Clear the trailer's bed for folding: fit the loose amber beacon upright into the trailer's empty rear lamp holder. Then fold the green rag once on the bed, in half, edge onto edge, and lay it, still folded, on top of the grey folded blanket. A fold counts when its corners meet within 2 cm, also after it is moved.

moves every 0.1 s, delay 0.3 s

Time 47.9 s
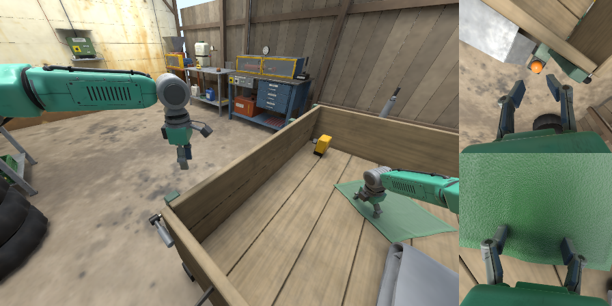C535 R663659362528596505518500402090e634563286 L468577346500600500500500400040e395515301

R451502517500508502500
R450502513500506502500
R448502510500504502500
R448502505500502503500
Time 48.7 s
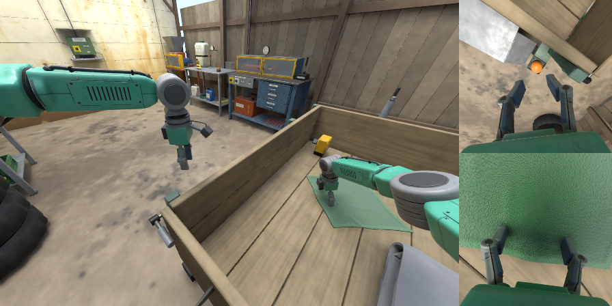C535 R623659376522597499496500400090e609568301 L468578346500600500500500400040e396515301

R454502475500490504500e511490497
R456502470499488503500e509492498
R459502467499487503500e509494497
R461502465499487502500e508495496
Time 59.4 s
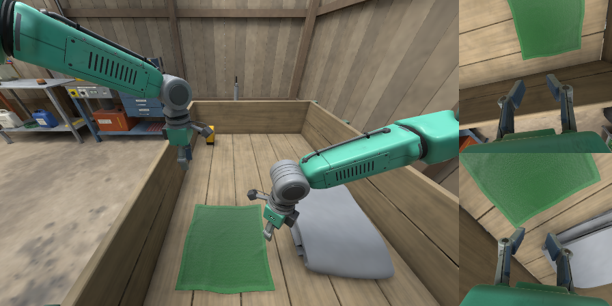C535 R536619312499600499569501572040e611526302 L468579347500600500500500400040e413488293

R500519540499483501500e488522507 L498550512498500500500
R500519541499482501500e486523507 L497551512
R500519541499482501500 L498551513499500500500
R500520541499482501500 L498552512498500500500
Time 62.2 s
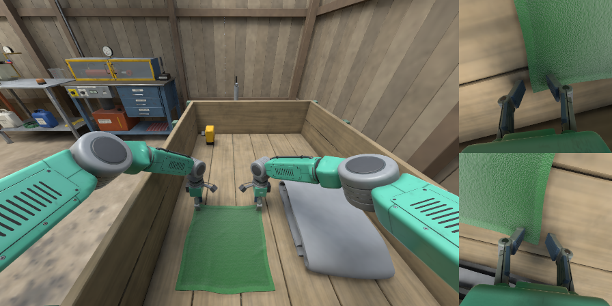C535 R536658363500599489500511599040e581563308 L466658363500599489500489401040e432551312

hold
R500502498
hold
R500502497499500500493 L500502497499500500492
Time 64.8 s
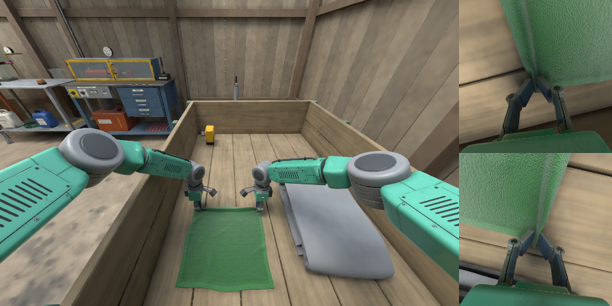C535 R537659358500599490500510599005e586561309 L466659359500599489500489401006e426550312

R500476486502500500500 L499476486502500500500
R500471482502500500500 L500471482502500500500
R500470479502500500500 L499471479502500500500
R499472476501500500500e516478498 L499472476502501500500
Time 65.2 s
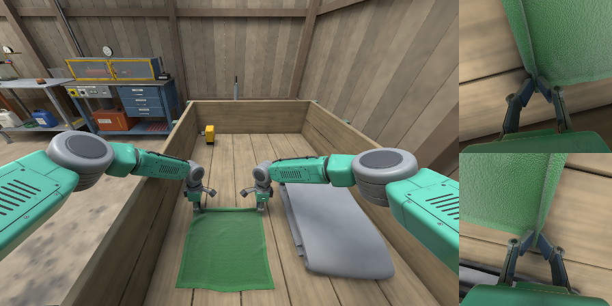C535 R537656355500600490500510600005e589558308 L466656356500599490500490401006e421549311

R499473472502500500500e517482497 L499474472503500500500
R499475469503500499500 L500475469503500500500
R499477466503500500500 L499477466503500501500e494472494
R499481463503500500500 L499480464503500501500
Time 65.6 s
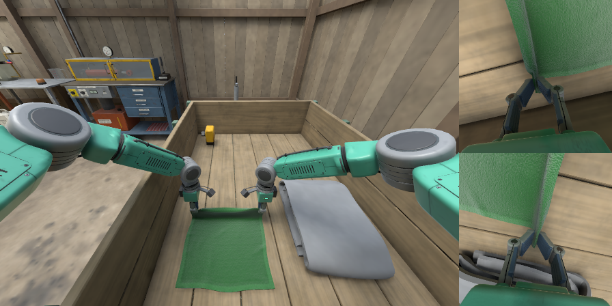C535 R537645347500600494500506600005e597546308 L465645348500600494499494400006e416534310

R500486461503500500500 L499486461504500500500
R499492460503500500500e506490497 L499492460504500500500
R499501460504500500500e504499498 L499501459503500500500e511485497
R499509461504500500500e500505500 L499508461503500500500e514494500
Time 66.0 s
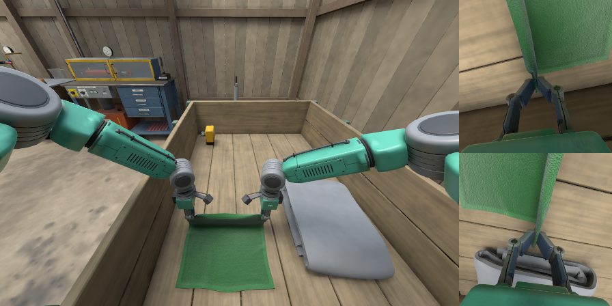C535 R536636333500600499500501600005e604536306 L465636334500600499499499400006e413520308

R499515462504500500500e497510502 L499515462504500500500e515503503
R499518463503500500500e495514503 L499518464504500500500e511512506
R499519468503500500500e493517502 L499519468503500500500e502521508
R499519472503500500500e493519503 L499519473503500500500e497526508
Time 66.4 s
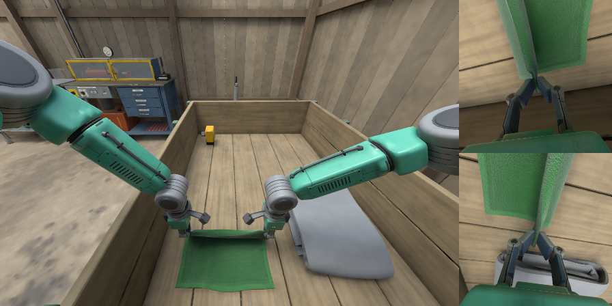C535 R536636316500600505500495600005e606534306 L465636317500600505499505400006e418511306

R499518477503500500500e494520503 L499518477503500500500e497527507
R499517480e494520501 L499517480e498528505
R499517481502500500500e494520501 L500518481502500500500e499527505
R499517483e494522500 L499518483502500500500
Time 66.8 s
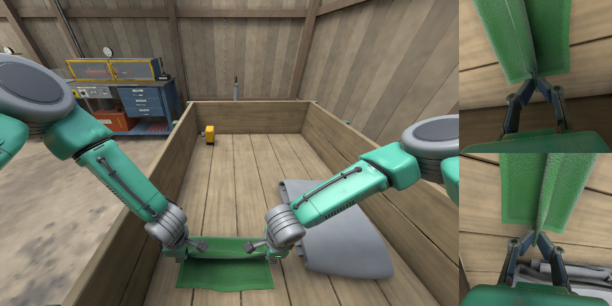C535 R535645303500600510500490600005e603541307 L464645303500600510499510400006e420519309

R500515487502500500500e495517500 L499515486502500500500
R500512490502500500500e496513500 L499511490
R500505494e498509499 L500506494501500500500
Re500502500
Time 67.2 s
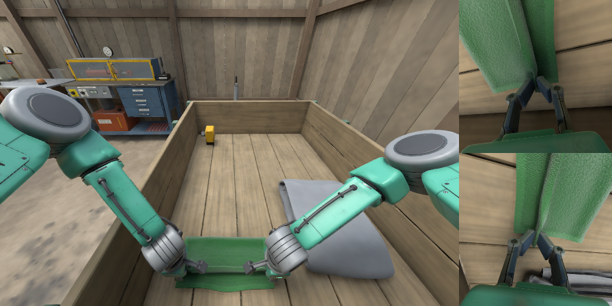C535 R535652295500599512501488599005e601549307 L464652296500599512499512401006e419530311

R500499499
hold
hold
hold
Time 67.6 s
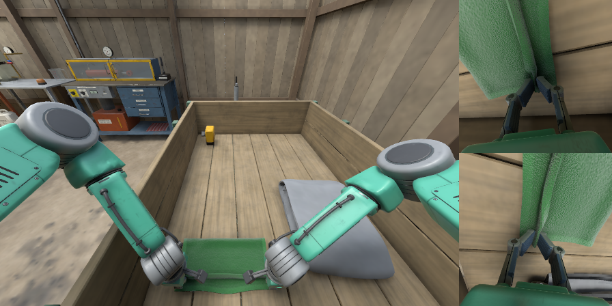C535 R535656292500599514501486599005e600553307 L464656293500599514499514401006e419536312

R500499500 L499499500
hold
hold
R500499499500500500511 L500499500500500500510
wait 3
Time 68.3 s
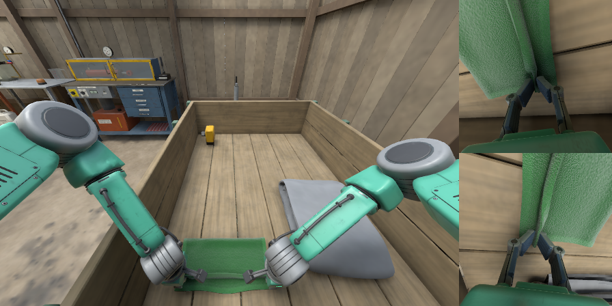C535 R535656292500599514500486599005e600553307 L464656293500599514499514401006e419535311

hold
hold
R500498500500500500540 L500499499500500500540
R500497499500500500540 L500498498500500500540
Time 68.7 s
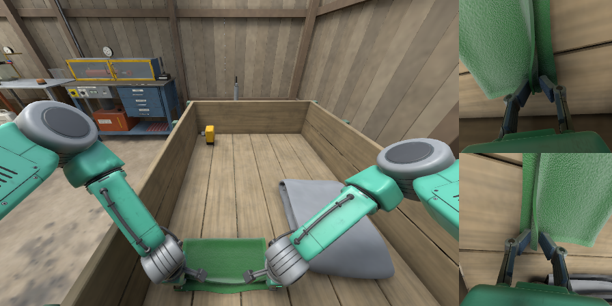C535 R535656292500599514500486599016e600553307 L464656293500599513499513401016e419535311

R500496498500500500537 L499496496501500500537
R499495497 L499495495
R499495497 L499495495
R499495497 L499495496
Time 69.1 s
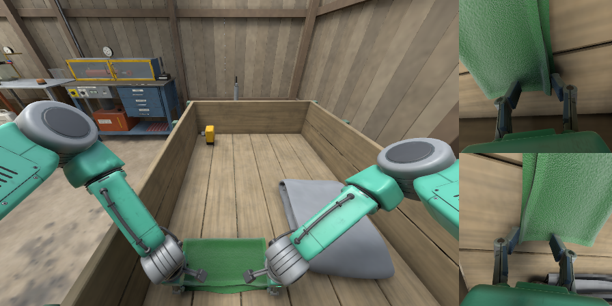C535 R535655292500599513500487599066e600552307 L464656293500599513499513401056e419535311

R499495497 L499495496
R499496498 L499496496
hold
hold
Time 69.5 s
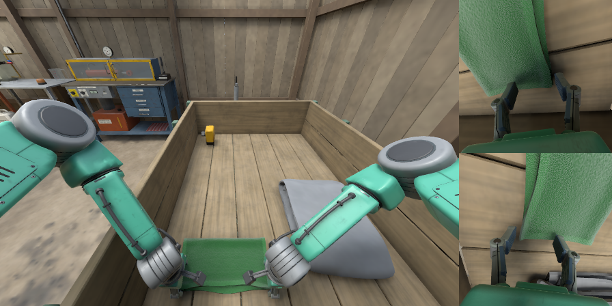C535 R535654291500599513501487599066e600552307 L463654291500599514499514401067e418535311

R500499499501500500490 L500499499500500500490
R500503496 L500503495499499500500
R499507492 L500507492
R499509491500499499500 L500509491500499500500
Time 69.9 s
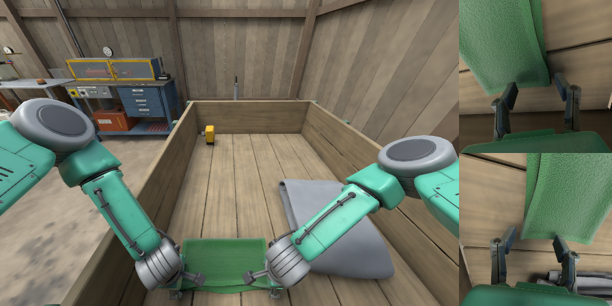C535 R535653291500599514501486599066e600551308 L463653291500599514499514401066e418534311

R499508492 L499508492
L499504495500499499500
R500500498 L500500498
L500499499500500500500
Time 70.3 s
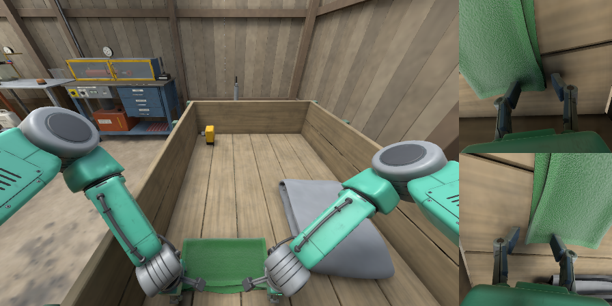C535 R534657288500599514500486599056e598554308 L463657288500599513500513401056e418538312

L500499499
hold
hold
hold
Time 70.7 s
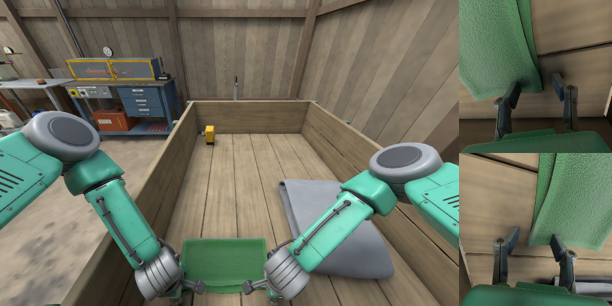C535 R534657288501599514499486599056e597555308 L463658287500599513501513401056e418540312

R500500500 L500500499
R500501500 L500501500
L500502500
L500502500
R500500499
R500501500
hold
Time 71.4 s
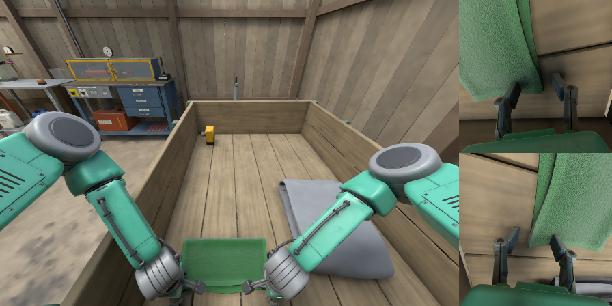C535 R534658288500599514499486599056e597556308 L463658287500599513501513401057e418540312

R500501501501500500492 L500501502501500500492
R500501502 L500501503
R500500504501500500485 L500501505501500500485
R500500505 L500501506
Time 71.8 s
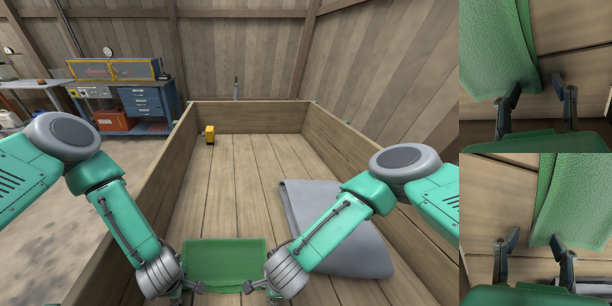C535 R534658288500599514499486599056e597556308 L463658287500599513501513401056e418540312

R500500505501500500482 L500501506501500500484
R500500505 L500501505
R500500504500500500490 L500500504501500500492
R500500504 L499501505501500500490
